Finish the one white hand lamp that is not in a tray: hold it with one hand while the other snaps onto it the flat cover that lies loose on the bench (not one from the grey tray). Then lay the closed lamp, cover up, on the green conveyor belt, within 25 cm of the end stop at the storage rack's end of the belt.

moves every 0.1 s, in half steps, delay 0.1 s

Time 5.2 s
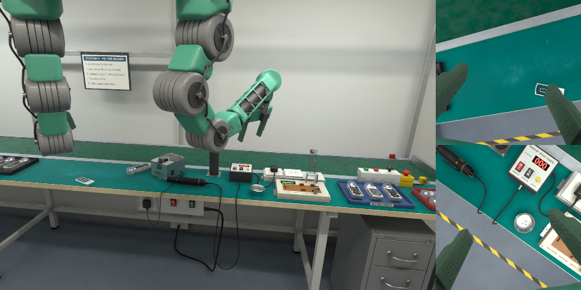C518 R536587538480595525574499567104e495558451 L325584576502587548582527449104e368573475

hold
B503504497
B510514488
B520527478
B528538470
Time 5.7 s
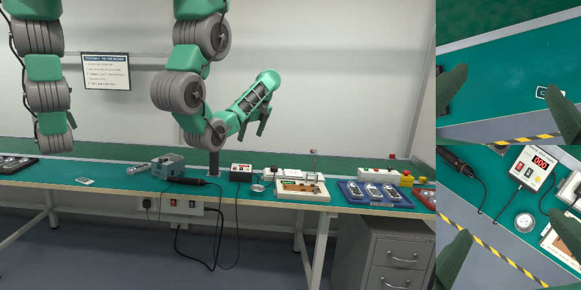C518 R535587538480595525576499565104e493558452 L325585581503588548580527447104e367573477

B531542467
B530541467
B524533473
B515520483
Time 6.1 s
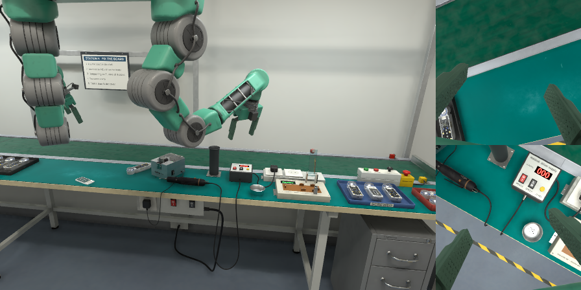C518 R525587545483595527582499557104e474558464 L321584610508587548574527439104e352573503

hold
hold
hold
hold
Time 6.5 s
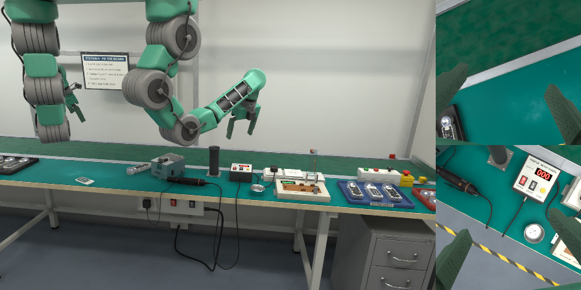C518 R525587545483595527583499556104e472558465 L322585612508588548574527438104e351573505

hold
hold
R478506506502506500460 L501506492496492502460
R451512516502514502460 L503514484492484505460
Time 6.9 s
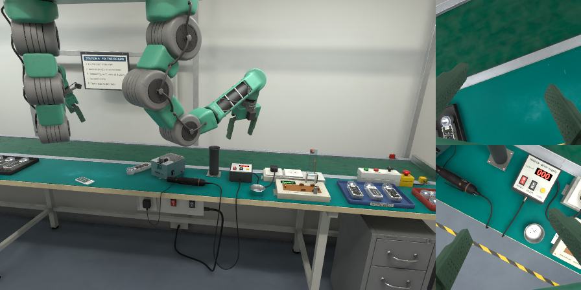C518 R525587545483595527583499555104e473558465 L321585611508588548574527439104e351573505

R423520522504520504460 L504520476488476505460
R408524529506524504500 L506524471484470505500
R400526532506528504460 L506526467482468505460
R400524532506528504460 L505528465482468503460
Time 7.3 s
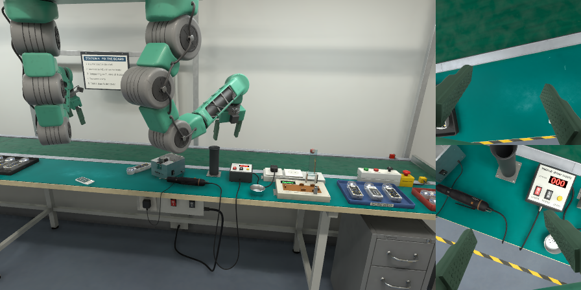C518 R505593551487593533592499539082e465562454 L322590605494592538585524453083e354573501

R400524530506528504500 L507528465482468503500
R400524530508528503500 L509528465482468503500
R402526531508528503500 L509526465482468501500
R402526531508528501500 L509526465482466499500
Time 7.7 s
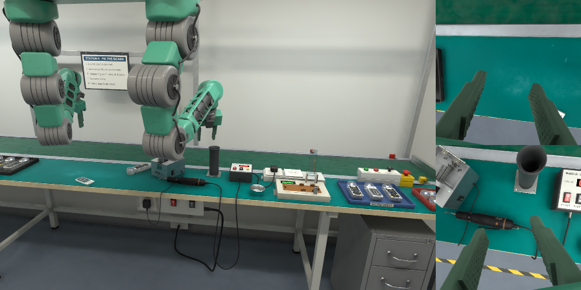C518 R484598558493591540598499519051e465564444 L324596598485596523594521472052e355573500

R402524531508528501500 L512526467482468499500
R402524531508528501500 L511526465482468497500
R402526531506528502500 L513524465482468497500
R402526531506528502500 L513524465482468495500
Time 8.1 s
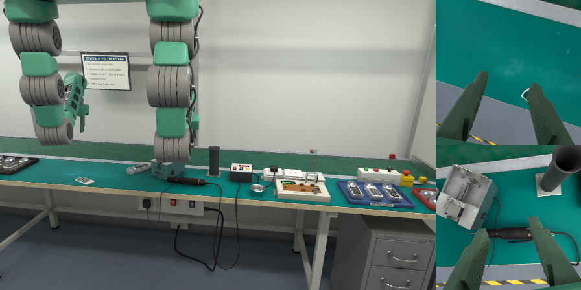C518 R465603563501589545600498501051e471565442 L326601591483598508598517491052e355573500

R404524529508528501500 L514526467484468495500
R402524529508528501500 L513526465483468493500
R402526529508528501500 L515526465483468493500
R402524529508528499500 L516526467483468493500
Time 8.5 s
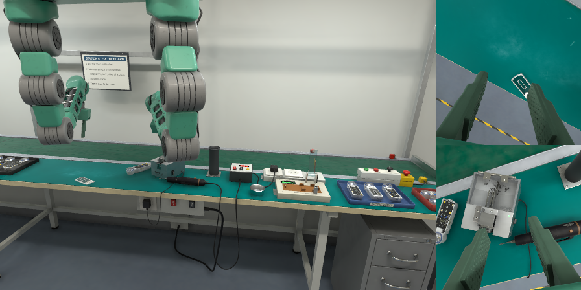C518 R444608570511587548598499480051e474568452 L329606583487599492598514513052e355573500

R402524527506528500500 L516526467483466491500
R404524527506528500500 L515524465485466489500
R404524527506528500500 L518522467485468489500
R404524527506528498500 L520522468487468489500
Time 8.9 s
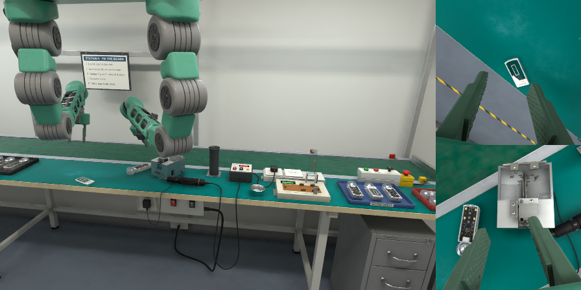C518 R423614576522584549591499460051e467569467 L333611576498598478593510535052e355568500

R408524527506528498500 L518522471487468487500
R414524525506530498500 L518522471487468487500
R425526520506528498500 L518520475489468487500
R437530519506524498500 L518518477491468487500
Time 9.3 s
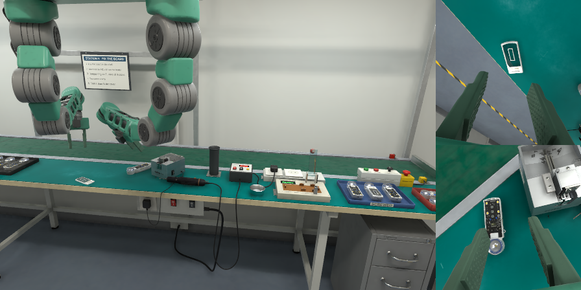C518 R402620582536581546579499438051e446563486 L338617569515594469581506558052e355562498

R449542516 L517518481491468485500
R459550515500504500500 L517518483491468483500
R479550512 L515514487491466483500
R492538507 L515514487493468484500
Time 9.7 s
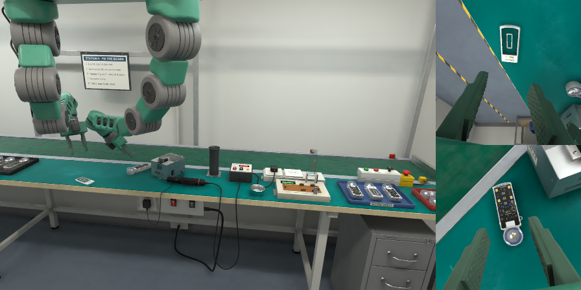C518 R394628585541580544574499433051e437558493 L341620566531590469567503574052e355561497

R500524502500498502500 L519522481495472486500e505506486
L520532476495478488500e508506479
L518548473497486492500
L514558475
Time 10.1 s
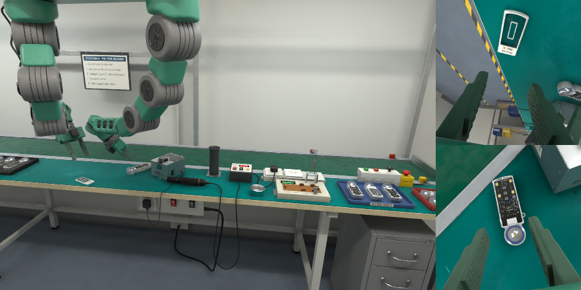C518 R393632585540580545575500434051e435557495 L344626561545585472552500585052e356562494

L511554483
L506540494
L502520500
R500500500
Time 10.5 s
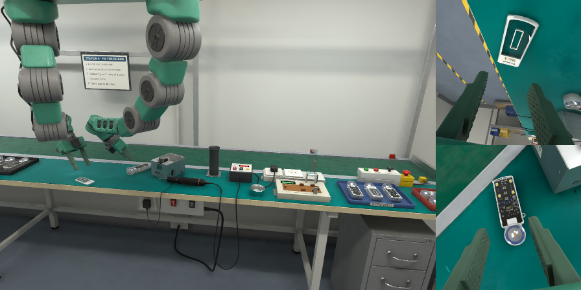C518 R393632585539580545575500434051e435558495 L346636559546585473551500586052e357566491

hold
L500500498
hold
hold
R502518502 L504516500
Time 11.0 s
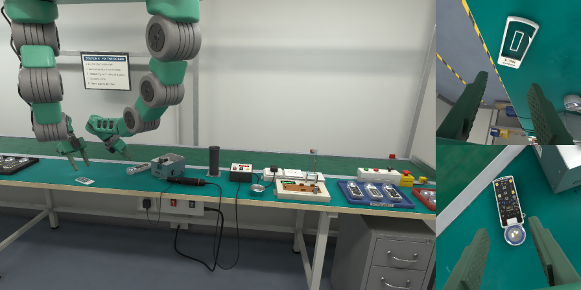C518 R393632585539580545575500434051e436558495 L346636558546585473551500586052e357567491

R504540504 L508534497
R506556504 L510548495
R504562504 L508552495
R502558502 L506550496
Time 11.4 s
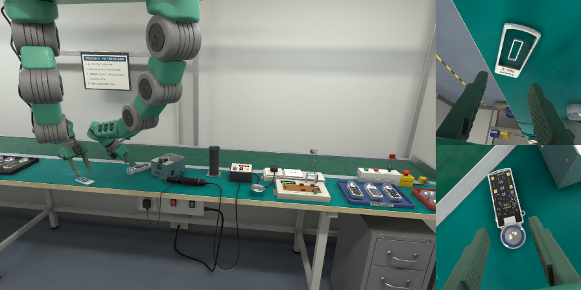C518 R394643586540580545575500434051e433555498 L348645558546585473551500586052e357568491

R498546500 L504540498
R498530500 L500526500
R500518500 L498514500
R500508500 L500506500
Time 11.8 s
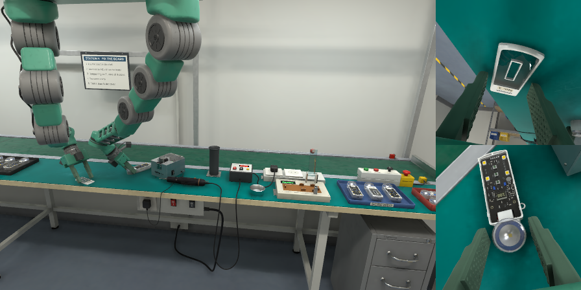C518 R394650586540580545575500434051e429552501 L349651557546585473551500586052e357569492

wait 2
R500500500500500500460 L500500500500500500490
R500500500500500500460 L500500500500500500490
R500500500500500500460 L500500500500498500460
L500500500500500502460
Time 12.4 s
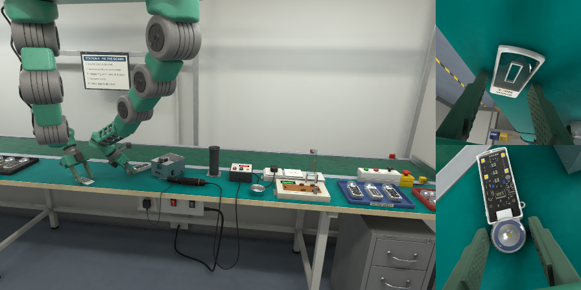C518 R394651586540580545575500434049e428551502 L349652557546585473551500586052e357569492

R500500500500500500460 L500500500500500500460
R500500500500500500462 L500500500500500500500
hold
L500500500500500500460
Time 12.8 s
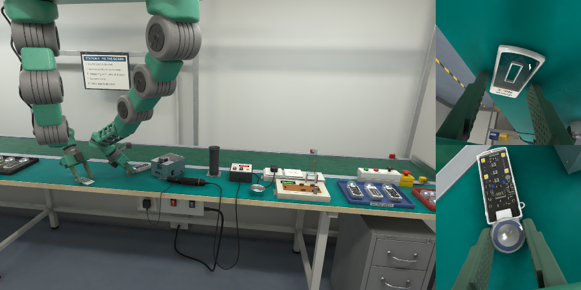C518 R394651586540580545575500434037e428551502 L349652557546585473551500586048e357569492

L500500500500500500460
hold
hold
hold
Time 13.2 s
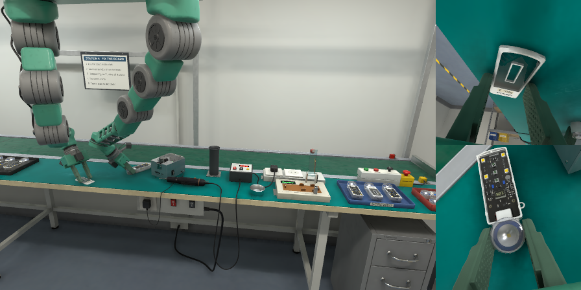C518 R394651586540580545575500434036e428551502 L349652557545585473551500586040e357569492

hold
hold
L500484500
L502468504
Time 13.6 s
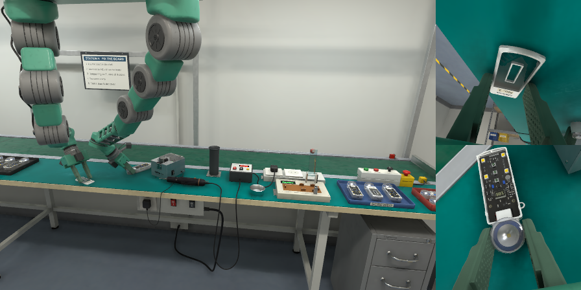C518 R394651586540580545575500434036e428551502 L349652557545585473551500586040e357569492

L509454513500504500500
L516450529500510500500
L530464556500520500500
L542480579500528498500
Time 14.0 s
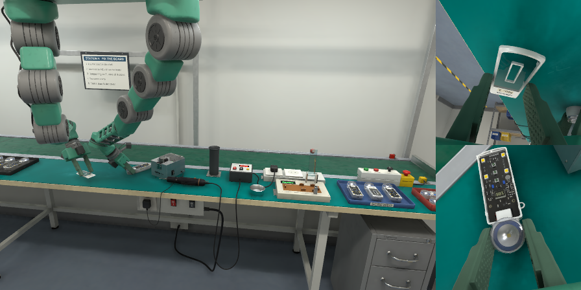C518 R394651586540580545575500434036e428551502 L350643560544585472554500584041e357568492

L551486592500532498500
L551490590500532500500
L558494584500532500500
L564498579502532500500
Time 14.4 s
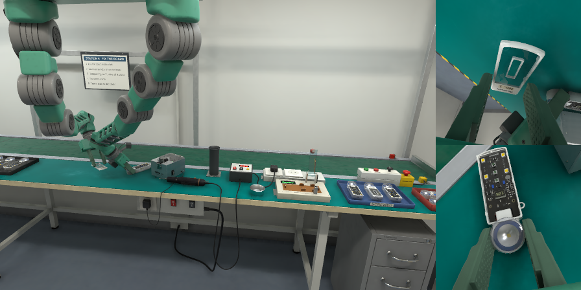C518 R394651586539580545575500434036e428551502 L360640578537585462571500570041e353566511

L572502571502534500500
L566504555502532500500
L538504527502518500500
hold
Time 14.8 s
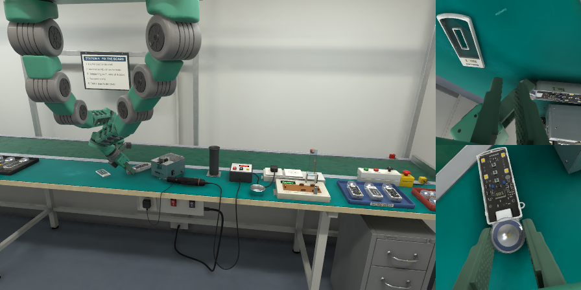C518 R394651586540580545575500434036e428551502 L375640593527585454586500550013e357561531

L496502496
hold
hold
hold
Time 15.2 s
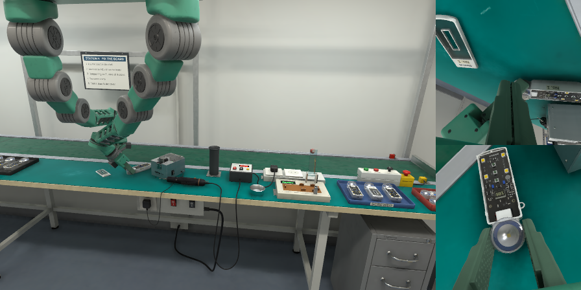C518 R394651586540580545575500434036e428551502 L376640594526585454587500548000e357560532

hold
L491502493500496500540
L483504483500490500540
L472508472500484500540
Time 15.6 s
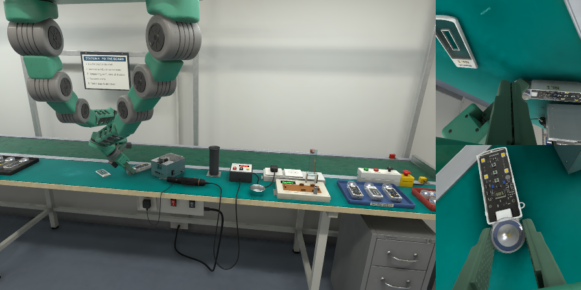C518 R394651586540580545575500434036e428551502 L375640594526585454587500549000e357561531

L467508466500482500540
L463508465500482500540
L463510467500480500540
L468510470500480500537
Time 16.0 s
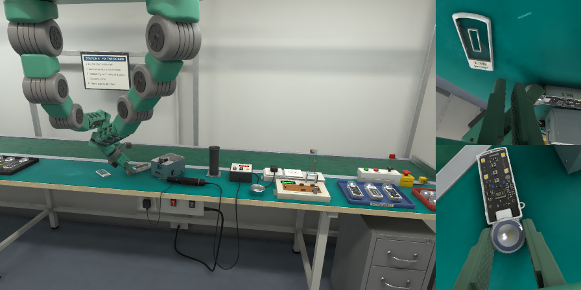C518 R394651586540580545575500434036e428551502 L368642586533585459579500562019e354565519

L472512474498482500500
L478522478498488500500
L483530483500492500500
L491532491
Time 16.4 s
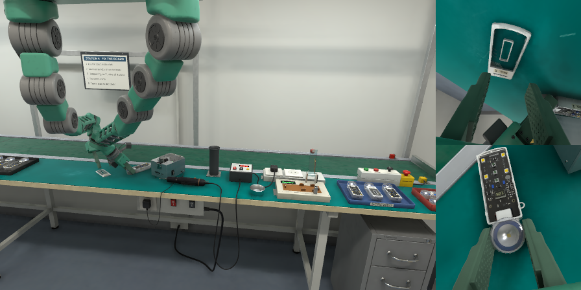C518 R394651586540580545575500434036e428551502 L362645581537585462571500570050e353567515

L496528496
L500520500
L500512500
R500500500 L500506500
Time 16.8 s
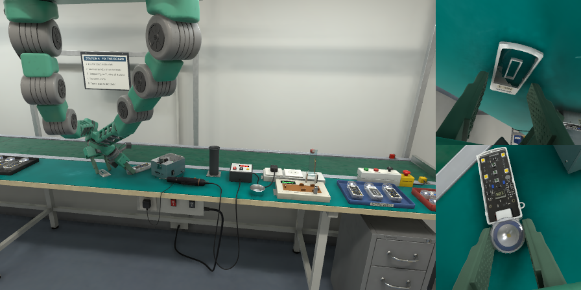C518 R394651586540580545575500434036e428551502 L361651580538585463570500571051e353568515

hold
hold
L500500500500500500460
L500500500500500500460
L500500500500500500460
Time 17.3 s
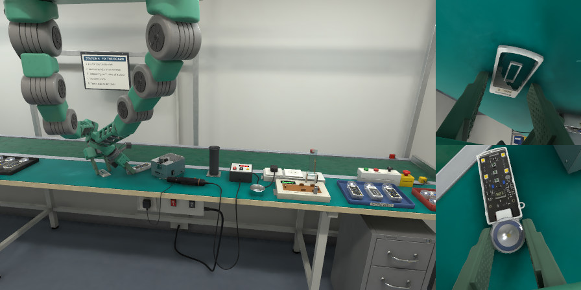C518 R394651586540580545575500434036e428551502 L361651580538585463570500571051e353568515

L500500500500500500460
L500500500500500500460
L500500500500500500490
L500500500500500500490
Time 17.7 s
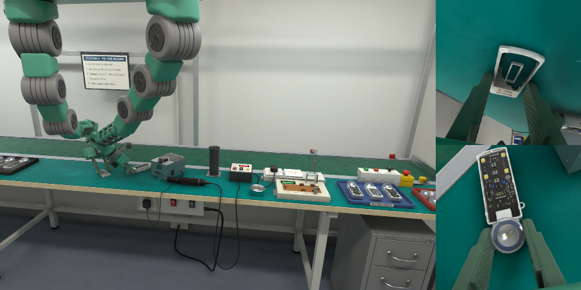C518 R394651586540580545575500434036e428551502 L361651580538585463570500571041e353568515

L500500500500500500490
hold
hold
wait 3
L500484500
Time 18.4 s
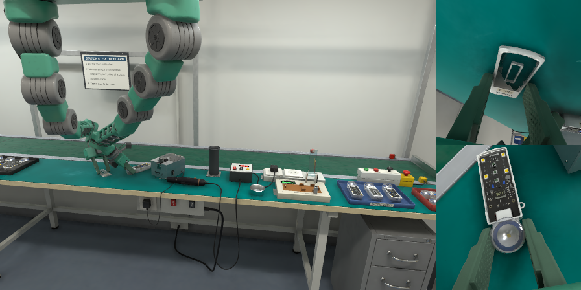C518 R394651586540580545575500434036e428551502 L361651580538585463570500571040e353568515

L502468502
L504458506500506500500
L511460507498514500500
L509470509498524500500
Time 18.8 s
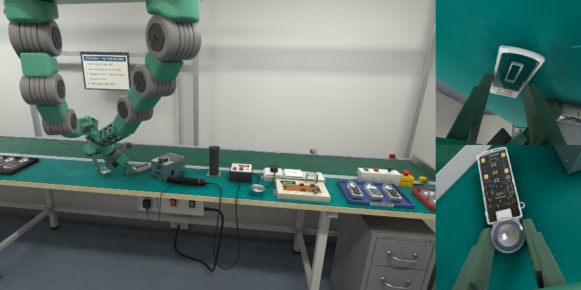C518 R394651586540580545575500434036e428551502 L362646580537585463571500570040e353567514

L504486506500532500500
L502496504500538500500
L502498502498538500500
L504498506498538500500
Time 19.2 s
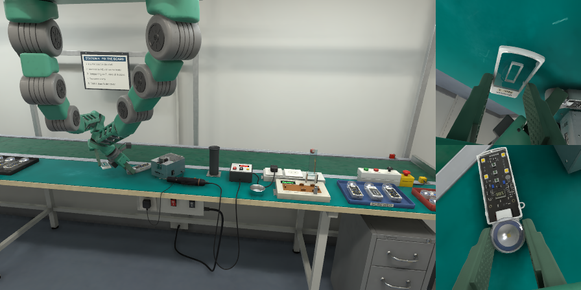C518 R394651586540580545575500434036e428551502 L363642581528585455585500552040e354565519

L505498508500538500500
L505498508500538500500
L505500510500538498500
L507500512500536498500
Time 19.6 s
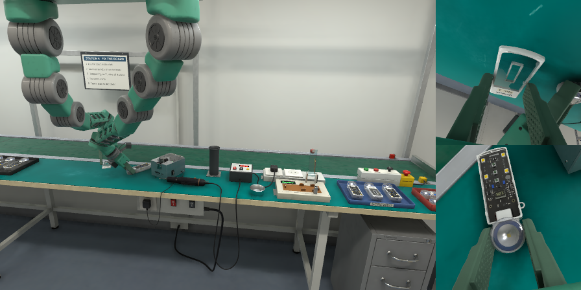C518 R394651586540580545575500434036e428551502 L364641583512584448597500523040e357561526

L507500512500536500500
L509498511500538502500
L509498511500538500500
L511498511500538500500
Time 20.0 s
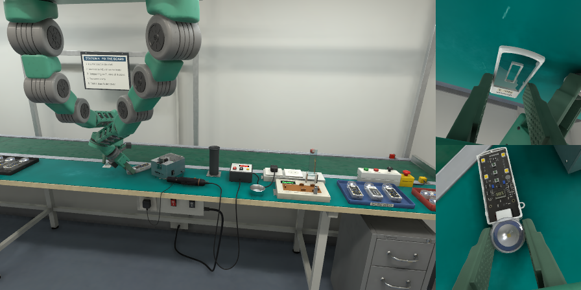C518 R394651586540580545575500434036e428551502 L365641585499584446600500498040e359559529

L511498511500538500500
L515498513500538500500
L519496515500536500500
L540494521500534500500
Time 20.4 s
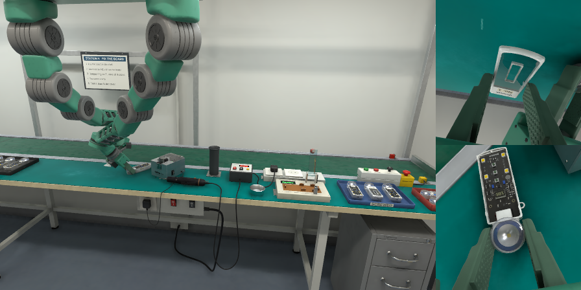C518 R394651586540580545575500434036e428551502 L368641588482584449594500467040e364557533

L563488531500534500500
L581482536502530500500
L595480535502528498500
L598484529502528498500
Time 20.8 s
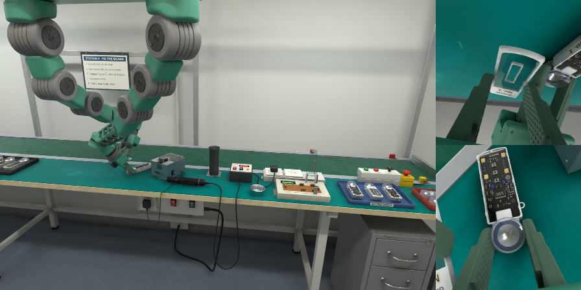C518 R394651586540580545575500434036e428551502 L380638594472584454585500447040e371553538

L596488521502526498500
L568506495
L538524473500504498500
L514536471
